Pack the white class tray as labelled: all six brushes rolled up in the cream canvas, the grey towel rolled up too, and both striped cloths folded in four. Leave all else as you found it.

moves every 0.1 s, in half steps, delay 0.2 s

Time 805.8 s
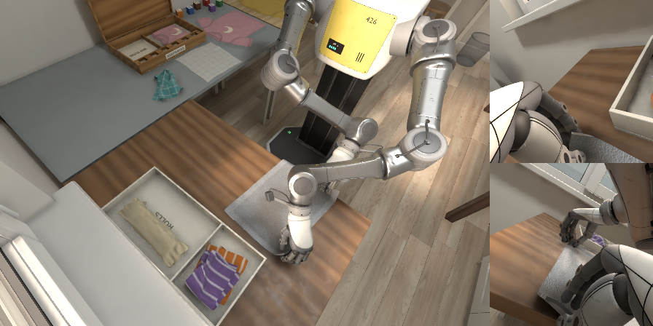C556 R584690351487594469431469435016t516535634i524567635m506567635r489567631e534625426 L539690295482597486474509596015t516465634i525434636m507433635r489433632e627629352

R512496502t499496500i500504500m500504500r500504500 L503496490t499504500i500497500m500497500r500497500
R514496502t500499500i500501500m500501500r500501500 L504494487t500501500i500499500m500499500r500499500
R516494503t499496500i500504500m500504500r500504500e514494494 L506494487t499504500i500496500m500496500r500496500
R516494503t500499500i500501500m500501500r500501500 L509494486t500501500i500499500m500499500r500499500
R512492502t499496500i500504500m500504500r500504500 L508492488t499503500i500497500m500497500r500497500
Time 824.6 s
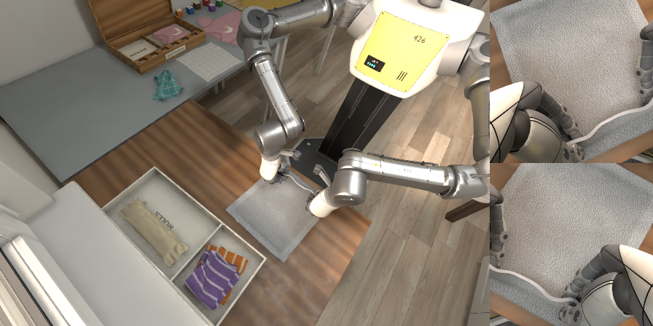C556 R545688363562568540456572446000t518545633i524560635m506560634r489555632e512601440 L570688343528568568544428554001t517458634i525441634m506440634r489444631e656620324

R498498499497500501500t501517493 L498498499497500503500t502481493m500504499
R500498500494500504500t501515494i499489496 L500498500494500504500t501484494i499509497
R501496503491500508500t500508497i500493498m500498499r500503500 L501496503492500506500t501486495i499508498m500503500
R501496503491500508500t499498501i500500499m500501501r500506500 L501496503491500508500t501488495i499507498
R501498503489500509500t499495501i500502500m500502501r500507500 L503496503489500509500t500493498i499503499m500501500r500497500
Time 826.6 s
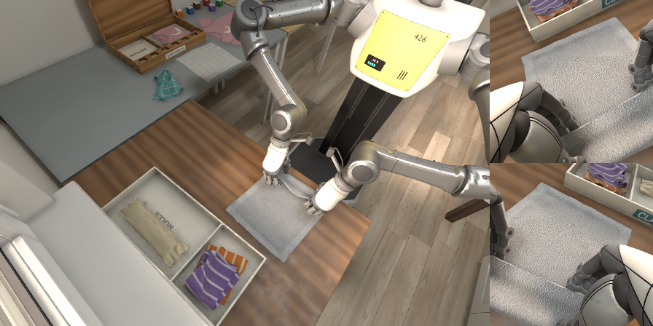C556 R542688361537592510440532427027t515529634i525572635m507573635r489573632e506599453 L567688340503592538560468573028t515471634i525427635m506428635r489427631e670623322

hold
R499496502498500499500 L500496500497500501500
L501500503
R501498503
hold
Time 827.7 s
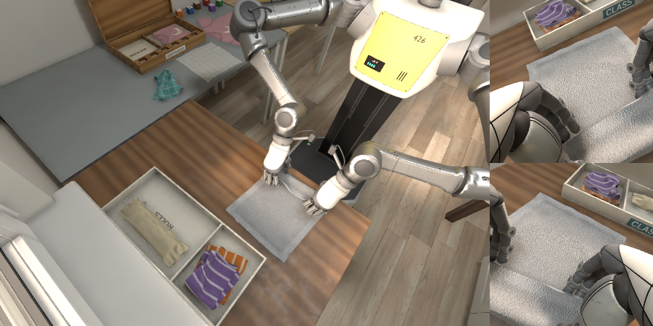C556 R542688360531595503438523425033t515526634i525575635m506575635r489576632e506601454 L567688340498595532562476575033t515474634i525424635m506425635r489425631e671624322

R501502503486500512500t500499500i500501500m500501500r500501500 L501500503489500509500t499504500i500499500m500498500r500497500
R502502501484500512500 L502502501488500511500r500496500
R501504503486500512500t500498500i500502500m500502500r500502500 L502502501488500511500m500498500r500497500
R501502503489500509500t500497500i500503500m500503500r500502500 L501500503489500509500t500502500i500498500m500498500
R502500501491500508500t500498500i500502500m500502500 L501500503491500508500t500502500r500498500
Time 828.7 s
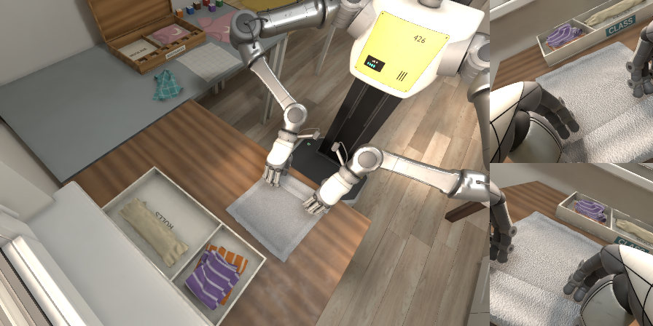C556 R542689360517597485437499423042t514521634i525580635m506580635r489581632e505611459 L566689339486598517564496577039t514477634i525422635m506422635r489421631e675630323

R503498503501500498500t500498500i500501500m500501500r500501500 Lt500502500i500498500m500498500r500498500
R503496503504500495500t499495500i500504500m500504500r500504500 L501496503503500499500
R502494501508500494500t500499500i500501500m500501500r500501500 L500494500508500494500t500502500i500498500m500498500r500498500
R500492500514500490500t499496500i500504500m500504500r500504500 L500494500514500490500t500503500i500497500m500497500r500497500
R498492499520500483500t500498500i500501500m500501500r500501500e504452474 L501492498518500485500m500498500r500498500e477464493
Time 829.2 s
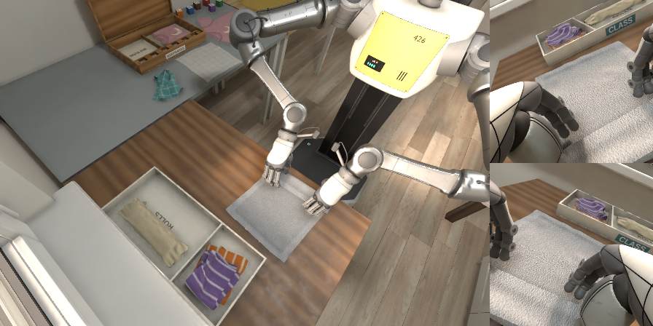C556 R542689361520597488437503423051t513517634i525584635m506584635r488585632e504610459 L567689339488597520564492577043t514479634i525419635m507419635r488419631e675629323

R499488497526500479500t499496500i500503500m500503500r500503500 L500488500523500480500t499504500i500496500m500496500r500496500
R501486498526500479500t500498500 L500488500523500480500
R500490500517500487500 L500490500514500488500
Lr500499500
R501496503 Lt500501500
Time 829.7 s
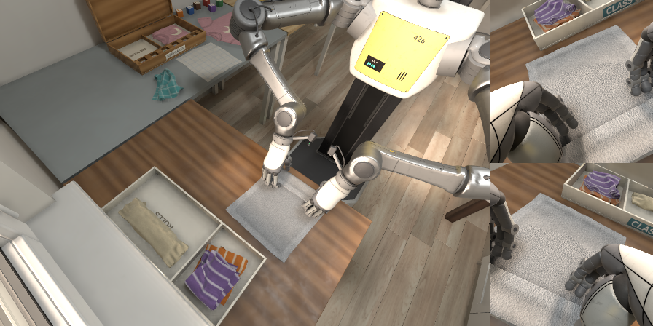C556 R542687361536593507439529426057t513514634i525587635m506588635r488588632e506598453 L567687339502593537561470573053t513483634i525415635m507415635r488414631e670621321

L501498503500500500500
hold
hold
R506496506493500508500t500499500i500502500m500501500r500501500 L506496508492500506500t500502500i500498500m500498500r500498500
R513490513485500514500 L512490514483500513500
R514488515481500515500t500497500i500503500m500503500r500502500 L515488518480500517500t499504500i500496500m500496500r500496500
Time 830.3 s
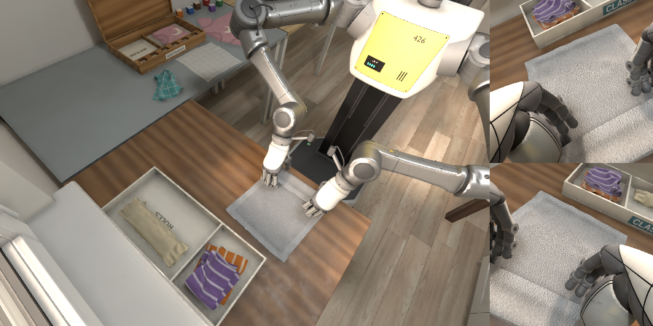C556 R542687361535593507439528426057t513514634i525588635m506588635r488589632e506598453 L567686340502593537561470574054t513484634i525415635m507414635r488414631e670621321

R514492515483500513500 L515492518482500515500t500501500i500499500m500499500r500499500
R513496513484500512500 L512496516482500515500t500503500i500497500m500497500r500497500
R511498510484500512500i499500500m500500501 L511498512483500513500t500501500i500499500m500499500r500499500
R511500512483500513500m500499500 L511500512483500513500
R511502512485500514500t500502500i500498500r500498500 L510502514485500514500t500497500i500503500m500502500r500502500
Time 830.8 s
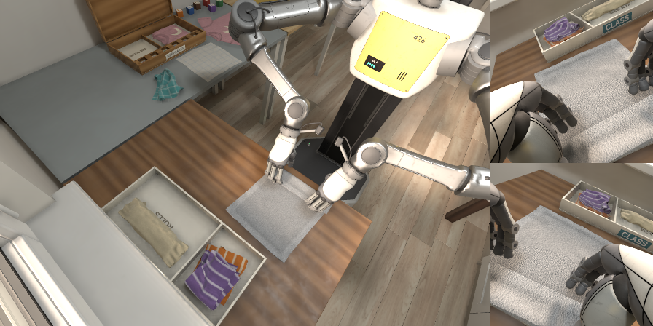C556 R545685363522597491437508423063t512511634i525591635m506591635r488590632e504605459 L570685343488597520563492577061t512488634i525411635m507410635r488410631e677627322

R511504512486500512500t500504500e499528508 L510504514484500516500i500502500m500501500r500503500e515524507
R509506511484500512500t500509500i500496500m500498500r500497500e501530509 L511506512482500515500t500492500i500505501m500502500r500505500e512526508
R507508511486500512500t500502500m500497500 L509508511484500512500t500498500i500502500m500503500r500502500e511530510
R508510509488500511500t500502500m500498500r500497500 L507508511486500510500t501497500i500504500m500505500r500504500
R506508506489500507500t500507499i500495500m500497500 L506508508491500510500t500498500i500503500m500505500
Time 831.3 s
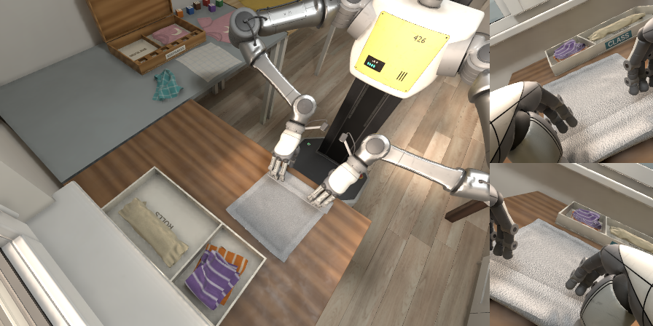C556 R547686365510597477437488423055t513517634i525587635m506589635r488588632e504613462 L572686345475597504563513577054t513483634i525414635m507412635r488414631e681635324

R504510506492500504500t500502500i500497500r500497500 L504510506494502506500t500498500i500501500m499500500r500504500
R501510503497500501500t500501500i500499500m500499500 L503510503t500492499i499504500m500501500
R500512500502500501500t500505500i500497500m500497500r500498500 L502510501501500498500t500499500i500503500m500503500r500502500
R501508498503500499500t500499500i500499500 L501508498503498497500t500499500i500501500m500501500r500502500
R502506501t500503500i500498500m500499500r500497500 L501506498t500495500i500503500m500503500r500503500
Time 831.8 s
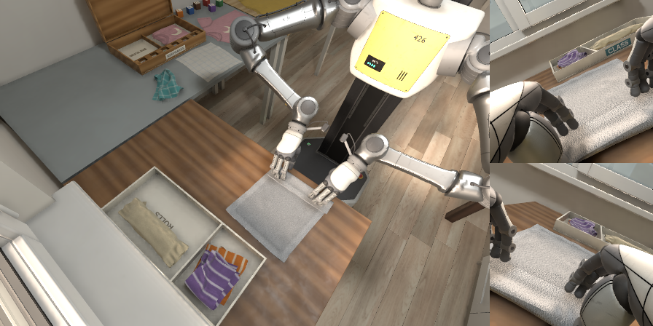C556 R547689366506595471437480424048t514520634i525584635m506585635r488584632e505618463 L572688346470595498563521575044t514478634i525419635m506416635r488418631e682639326

R501504503t500498500i500499500m500499500 L500502500t500498500i500502500
Rt500501500i500497500m500496500r500497499 L501500503m500501500r500503500
R503498503497500501500t500503500i500498500m500499500r500495499 L503500503499500502500t500494499i500504499m500503499r500505500
R504498506497500503500t500508499i500496500m500498500 L504500506497500503500t500498500i500503500m500503500r500502500
R506500506496500505500t501514497i500493499m500497499r500496500 L504498506494500504500i500503500m500504500r500502500
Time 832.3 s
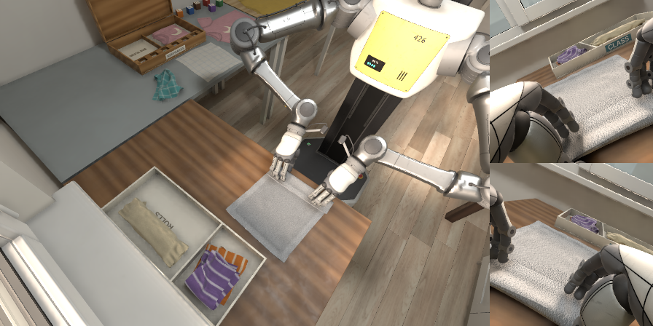C556 R547690366506596471437481424042t514522634i525580635m506581635r488581631e505619464 L572690346471596499562520576039t514476634i525422635m506419635r488422631e682640326

R506500506494500504500t501512497i500493498m500496499r500497500 L504498506494500504500t500499501i500503501m500504501r500502500
R506498506492500504500t499496501i500500501m500499500r500500501 L504500506494500504500m500504500r500503500
R506498508492500506500t499495502i500499501m500498501r500497500 L506500508494502506500t500498500i500501500m500501500r500504500
R506500508494500506500t499497502i500498501m500497501r500496500 L506500508494502506500t501490498i500506499m500503499r500506500
R506500508494500506500t500502501i500495500m500495501r500495500 L506500506494500506500t501484496i499509498m500505499
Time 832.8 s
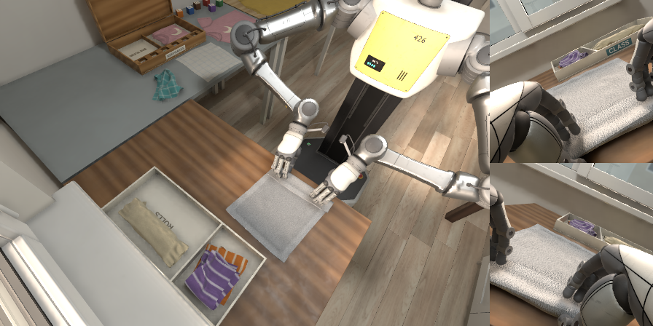C556 R548690367502594466438475426029t515531633i525575635m506578635r489576632e505623465 L573690347467594494561526575029t515472634i525427636m506426635r489426631e684643327

R506500506492500506500t500503501i500496500m500495500r500496500e503510499 L504500506492500506500t501485496i499509498m500505499
R506500506492500506500t501503500i500495500m500494500r500495500 L504500506492500506500t500490497i499506498m500505499r500502500e499506502
R504500506491500508500t500503500m500494500 L504500506491500508500t499494498i500504499m500504499r500503500
R504500506491500510500t501503500i500496500m500495500r500496500 L504498506491500508500t499496499i500503499r500503500
R504500506489500509500t500501500i500499500m500499500r500496500 L506500506489500509500t499497499i500504499m500503499r500503500
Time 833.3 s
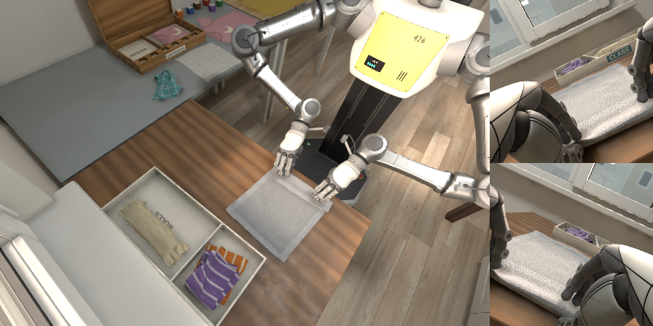C556 R550690369497592460440466428020t516533634i525568636m506570636r489569631e506626465 L574690348461591488560535572005t518455630i524437633m506431634r489432631e685645328

R505500504489500509500t500505499i500496499m500498499r500494500 L506500506488500511500t499496499m500502500
R505500504491500508500t501511497i499493498m500496499r500495500 L504500506491500510500t499496499m500502500r500502500
R505498504494500504500t501516495i499490497m500495498 L503498505494500506500t499496499i500505499
R501498503t501513495m500496498r500498500 Lt499495499m500502500r500502500
Rt500510496i499493498m500497499r500498500 Lt499495499
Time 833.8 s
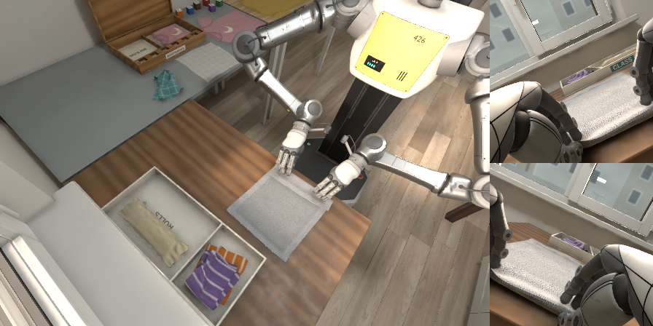C556 R550690369490587452443455431004t517542633i524561634m506565635r489561632e507631466 L575690349454587480557546568002t518454630i524437634m506435634r489436631e687650331

Rt500510497 Lt499494499i499506499m500502500r500502500
R501498503t500510497 Lt500494498i499507498m500503499r500502500
Rt500511496m500497499r500499500 Lt500493498r500502500
Rt501511496i499492497m500496499r500498500 Lt500493497i499508497m500503499r500502500
Rt501511496 Lt500493497
Rt501511496 Lt500493497i499508498
Rt501512496 Lt500492498
Rt501512496 Lt500492497
Rt501512496 Lt500491497m500503500r500501500
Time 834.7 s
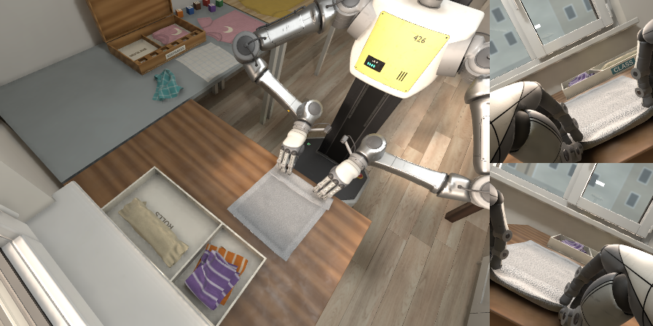C556 R550690370490587452443455431002t518543633i524561635m506563635r489559632e507631467 L575690349454586479556547568000t518454632i525439635m506437634r489440631e687650331

Rt501512495i499491497 Lt500491497i499508497r500502500
Rt501512495m500496498 Lt500491496m500504499
Rt501514495i499490497m500495498 Lt501488495i498510496m500504498
R503498503497500501500t501515494i498489496 L504500506498500499500t501487494i498511496m500505498
R506500508t501516494m500495498r500499499 L508500509t501486494
R509500511499500502500t501517494i498489496r500498499 L508498509499500502500t501486494
R510500509499500502500t501517494m500495498 L508498509t501486494
R508500509497500501500t501517493m500494498 L508500509497500501500t501486494r500501500
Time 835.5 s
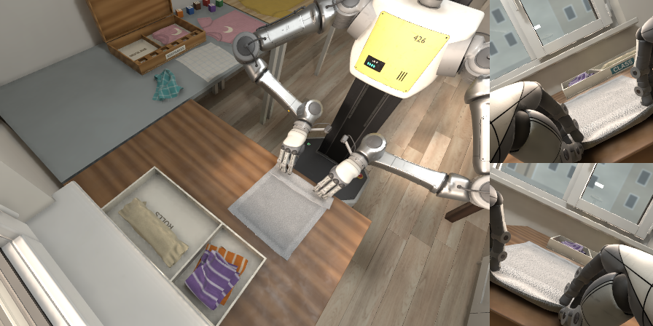C556 R551690370489586451443454432002t517543633i524560635m506563635r489558631e507632467 L575690350454586479557547568000t518454632i525439635m506438634r489442632e688651331

R508500509497500501500t501517493i499487495e501502498 L508500509t501486494e498500499
R508498509497500501500t501517493r500498500 L508498509t501486494e498498499
R508498509t501517493 L508498509t501486494e501502503
R510500509499500502500t501517493 L509500511499500502500t501486494e503504503
R510500509497500501500t501517493 L507500511t501486494
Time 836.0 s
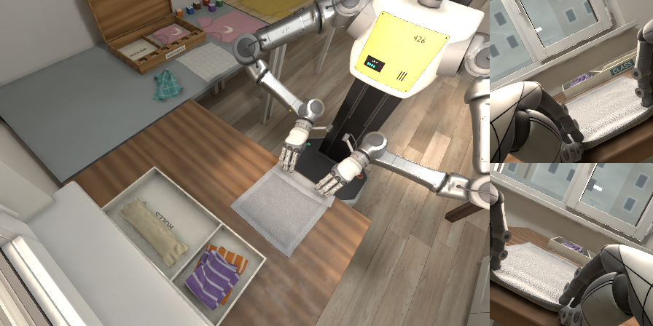C556 R553690372488585449444452433001t518544633i526561635m507562635r489557632e508633467 L577690352453585477556549567000t518454632i525439635m506438634r489442632e688651332

R508500509497500501500t501517493 L508498509t501486494
R506500508t501517493 L508498509t501486494
R504500506499500502500t501517493 L504500506497500501500t501486494
Rt501517493 Lt501486494
Rt501517493 L502500501500500500500t501486494
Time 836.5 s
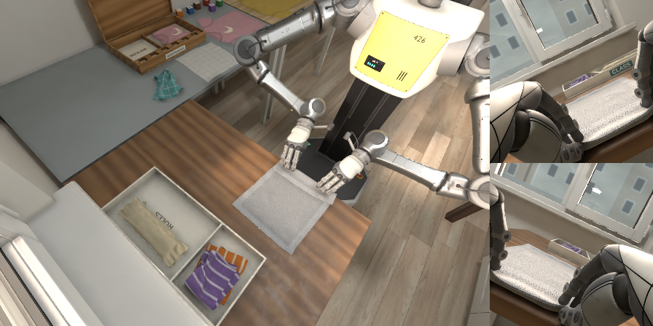C556 R554690374487584448445450433001t518544633i526561635m507562635r489557632e508635468 L579690354452585477556550567000t518454632i525439635m506438634r489442632e689653333

Rt501517493 L501498503t501486494
R501498503t501517493 L501496503t501486494
R500492500504500495500t501517493 L500490500506500496500t501486494
R498484499509500492500t501517493 L499484497509500492500t501486494
R499480497511500491500t501517493 L497482497511500491500t501486494
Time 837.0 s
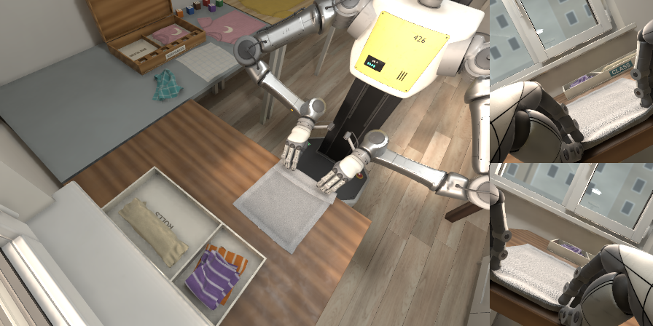C556 R554690375487585448445450433001t518544633i526561635m507562635r489557632e508634468 L579690354452585477556549567000t518454632i525439635m506438634r489442632e689652332

R499480497512500489500t501517493 L496480499512500489500t501486494
R497480497512500489500t501517493e489462494 L497480497512500489500t501486494
R495482496514500490500t501517493 L497482497512500489500t501486494
R496482494514500490500t501517493m499493498 L496484494514500490500t501486494e486470485
R496482494514500490500t502518493 L494484494514500490500t501486494e486468485
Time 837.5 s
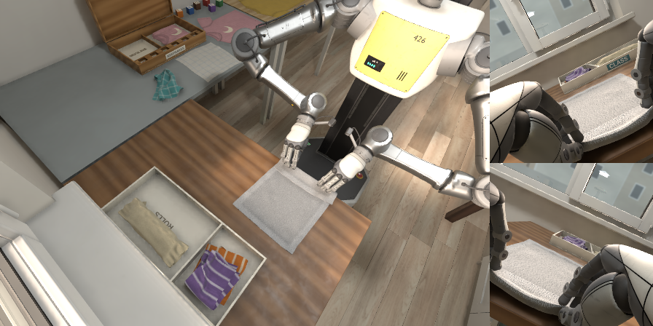C556 R554686374495591458440463428001t517544633i526560635m507562635r489556631e505626467 L578686354460591487560536572000t518454632i525439635m506439634r489443632e687646329

R494484494514500490500t502518493 L494484494512500489500t501486494e486468485
R494486494512500489500t502518492r500499500 L496484494513500487500t501486494
R494486494513500487500t502519493 L496486494514500488500t501486494
R496486492514500488500t502519493m500494497 L494488494514500488500t501486494
R494488492514500488500t502519492 L492488491514500488500t501485494
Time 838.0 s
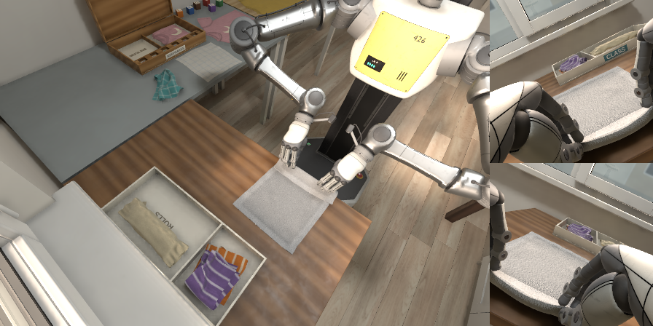C556 R552683372505595470437479425001t517543633i526560635m506561635r489555631e503617466 L577682352471596499563520575000t518454632i525439635m506439634r489443632e683638325

R492490491514500488500t502519492i497487495m500493497 L493490489514500488500t501485494
R490490491514498488500t502519492e500460487 L491490489514498488500t501485494
R489492488516498488500t502519492 L491490489514500488500t501485494i498511496
R487492487516500488500t502519492 L490490486514500488500t501485494
R490490486517500487500t502519492 L488494484515500486500t501485494r500501500
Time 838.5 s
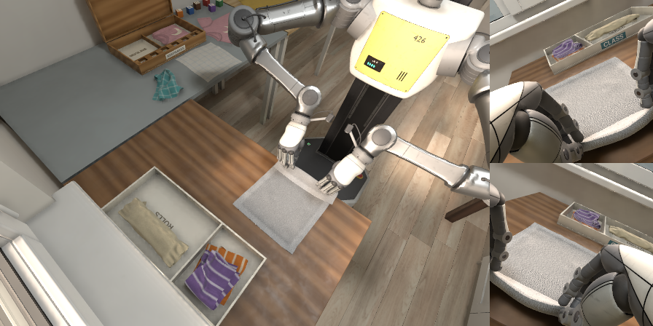C556 R550681370516597484437498423001t517543634i526560635m506561635r489555631e503607464 L575680350482598513564502577000t518454632i525439635m506439634r489443632e680630323

R488492484517500487500t502520492 L488492484517500487500t501485494
R487494483517500487500t502520492 L487492483517500487500t501485494m500505499
R487494483517500487500t502520492 L487494483515500486500t501485494
R486492485514500488500t502520492 L486496485515500486500t501485494m500505498
R492494491509500492500t502520492 L492496491t501484494i498512496
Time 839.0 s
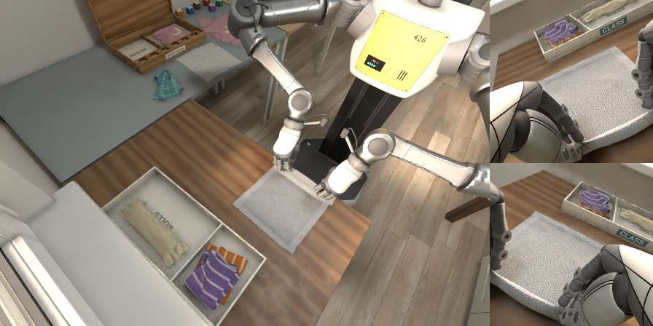C556 R547679366529596500438518424001t517542634i526559635m507561635r489555631e504598459 L572679346494596528563482576000t518455633i525440635m507439635r489444632e675623321

Rt502520492 L499496497503500499500t501484494r500501500
Rt502520492 L501496503500500500500t501484494
Rt502520492 Lt501483493m499505498
Rt502520492 Lt501483493i498512495m499506498
R500500500t502520492 L500500500t501483493
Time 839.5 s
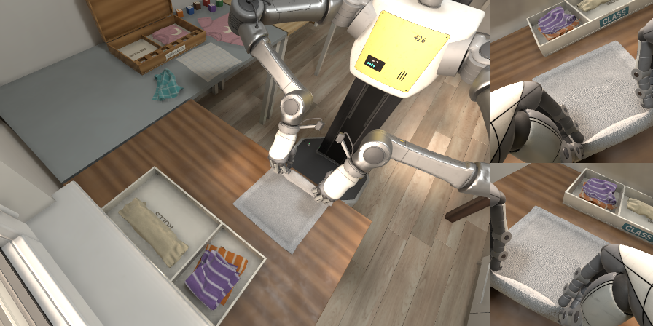C556 R546679365534594505439526425001t517542634i526559635m507561635r489555631e504596457 L570678344499594533562474574000t518455633i525440635m507440635r489444632e673621321

R493500496505500497500t502520492 L496500494505500497500t501483493r500501500
R489502490509500492500t502520492 L491502489509500492500t501483493e484488499
R488502486511500491500t502520492e510484476 L488502486509500490500t501483493e479486500
R487502487511500491500t502520492e511486474 L490502486509500490500t501483493e479490501
R487502487509500492500t502520492e509492478 L490502486509500492500t501483493e476492503
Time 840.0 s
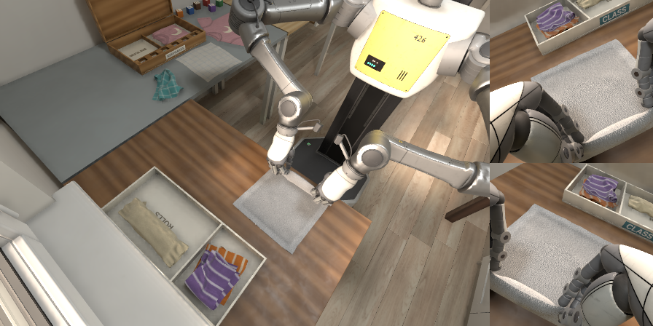C556 R544679363537592509440531426001t517542634i526559635m507560635r489555631e506594455 L569679343503593538561469573000t518455633i525440635m506440635r489445632e670620321

R490504491509500492500t502520492 L489504490509498492500t501483493
R490504491508500494500t502520492 L490504491509500492500t501483493
R490502491508502494500t502520492 L492502491508500494500t501483493
R493504489508500494500t502520492 L493504489508500494500t501483493
R495504490508500494500t502520492 L492506491508500494500t501483493
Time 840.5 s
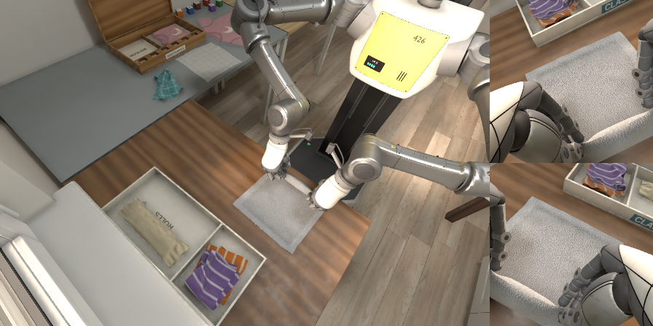C556 R541681360544588517443542430001t517542634i526559635m507560635r489555631e508593450 L566680339510588546558457570000t518455633i525440635m506441635r489445632e665618321

R492506491508500494500t502520492 L492506491508500494500t501483493
R492506491508500494500t502520492 L494506492506500494500t501483493
R494508492506500494500t502520492 L494506492506500494500t501483493
R494508494506500496500t502520492 L494508494506500494500t501483493
R494508494506500496500t502520492 L494508494506500496500t501483493
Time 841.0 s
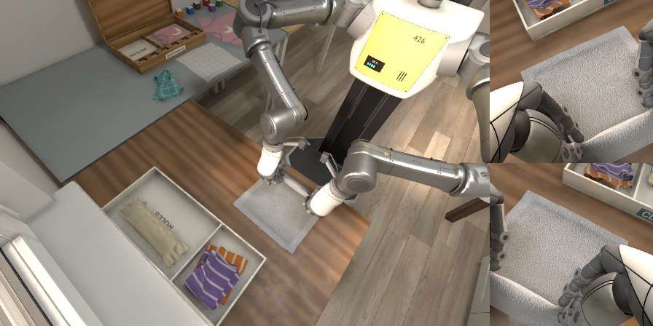C556 R539682357549584524446551434001t517542634i526559635m507560635r489555631e510595445 L564682337515584552555449566000t518455633i525440635m506441635r489445632e660618323

R494508494506500496500t502520492 L496508494506500496500t501483493
R496510494506500496500t502520492 L496510494506500496500t501483493
R497510495506500496500t502520492 L496510494506498496500t501483493
R498506499505500497500t502520492 Lt501483493
Rt502520492 Lt501483493
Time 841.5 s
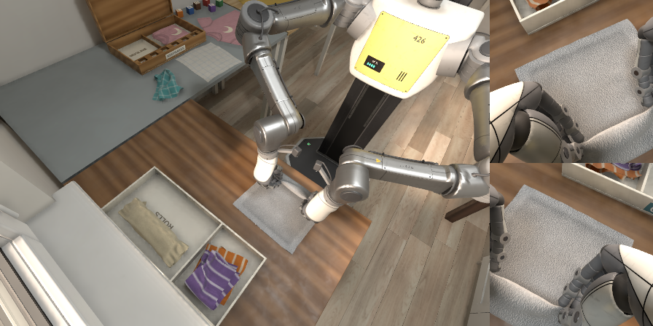C556 R538685355553580529448557436001t517542634i526559635m507560635r489555631e512598441 L562685335519579558552442563000t518455633i525440635m506441635r489445632e656620324

Rt502520492 Lt501483493
Rt502520492 Lt501483493
R502498501t502520492 L502500501t501483493
R502504501t502520492 L502504501t501483493
R502508501t502520492 L502508501t501483493
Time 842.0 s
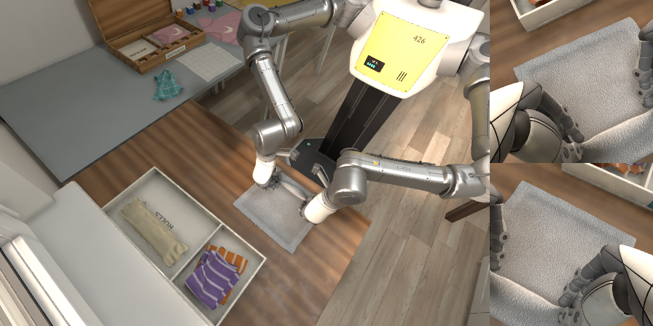C556 R537686355554579530449559437001t517542634i526559635m507560635r489555631e512599440 L562686335519579558551441563000t518455633i525440635m506441635r489445632e656620324

R501508503t502520492 L501508503t501483493
R501504503t502520492 L501506503t501483493
R501500503497500501500t502520492e502498494 L501500503497500501500t501483493
R502498501495500503500t502520492 Lt501483493
R502496501494500504500t501515494i498491497m500496498r500501500 L502496501494500504500t501488496i498509497m500503499r500499500
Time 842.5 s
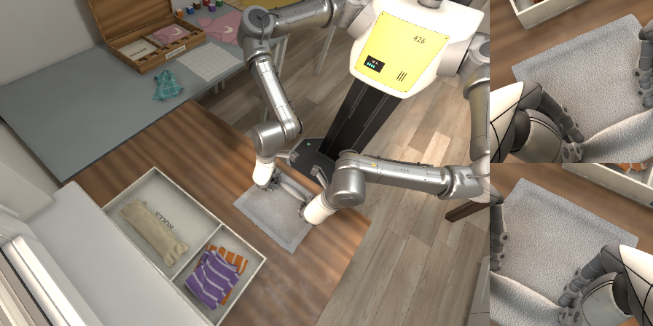C556 R537688355554579530449559437001t517542634i526559635m507560635r489555631e512599440 L562688335519579558551441563000t518455633i525440635m506441635r489445632e656621325

R501496503494500506500t500505498i499498499m500499499r500505500 L502496501491500508500t500498499i499503499m501500500r500495500
R501498503491500508500t500499500i499502500m500501500r500507500 L502498501491500508500t499504501i500499500m501498501r500493500
R501498503489500509500t500497500i499503500m500502500r500506500 L502496501491500508500t499506501i500499500
R501496503489502507500t499496501i500504501m500502501r500504500 L501496503491500508500t499507501i500497500m500496500r500496500
R501494503492500506500i500503500r500503500 L501496503491500508500t499504501i500498500m500498500e507498498
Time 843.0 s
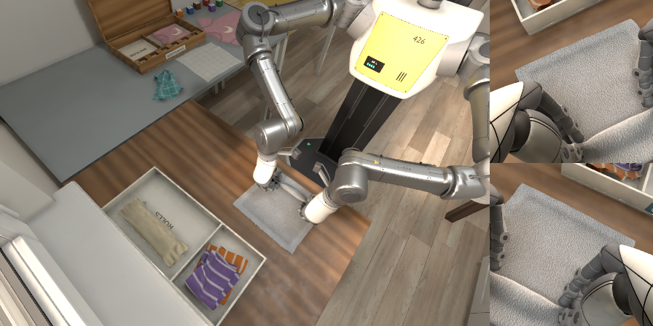C556 R537688355549584524446551434004t517541634i525561635m507561635r489560631e511597443 L562687334515584553554448566002t517457634i525440635m507440635r489440632e659621324

R501496503494500506500t500497500m500502500r500503500 L501496503492500506500t500503500i500497500m500497500r500497500
Rt500499500r500501500 Lt500501500m500499500
R502496501t500497500i500503500m500503500r500503500 L502496501499500502500t500503500i500497500m500497500r500496500
R500494500t500499500i500502500m500502500r500502500 L500494500t500501500i500499500m500499500r500499500
R500490500t499496500i500504500m500505500r500505500 L500492500t499504500i500496500m500496500r500496500
